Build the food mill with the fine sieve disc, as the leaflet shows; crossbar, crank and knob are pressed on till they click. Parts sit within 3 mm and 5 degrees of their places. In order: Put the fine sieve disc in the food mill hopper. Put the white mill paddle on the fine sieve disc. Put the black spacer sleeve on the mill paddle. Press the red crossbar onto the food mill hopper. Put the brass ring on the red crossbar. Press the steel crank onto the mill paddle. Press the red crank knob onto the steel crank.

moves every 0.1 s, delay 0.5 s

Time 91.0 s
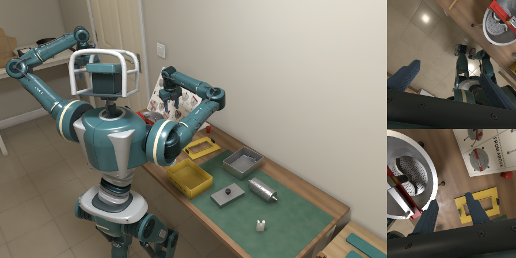C534 R476708606501599514590493544051e527660544 L376655587500600500593500463110e314629556

R547525515508516504500
R543527518508514504500
R537531521506511503500
R530532523504507502500
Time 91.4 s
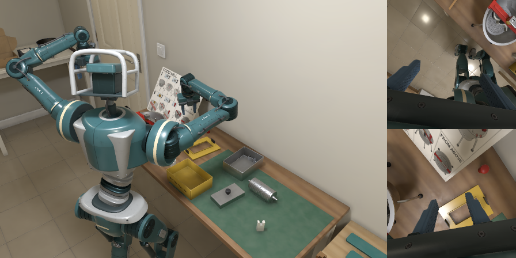C534 R499716610501597526598494518051e538667533 L376655587500600500593500463110e314629556

R516527520502504501500
R505519515
R499510508
R499503503
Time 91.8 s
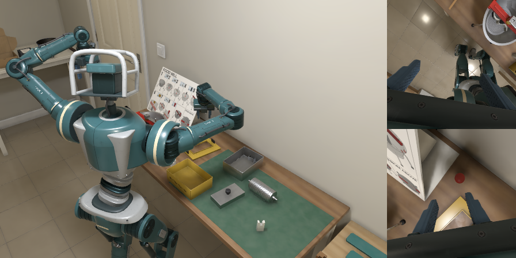C534 R518728618502593536600499496051e542674528 L376655587500600500593500463110e314629556

hold
hold
hold
hold
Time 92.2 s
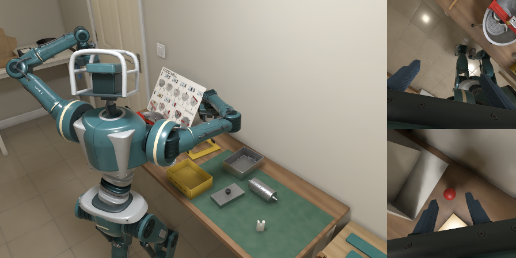C534 R522737624503593537600500492051e540679532 L376655588500600500593500463110e314629556

R499507503500500500489
R498514507
R497520509
R497522509501500500500
R499524506
R500524502
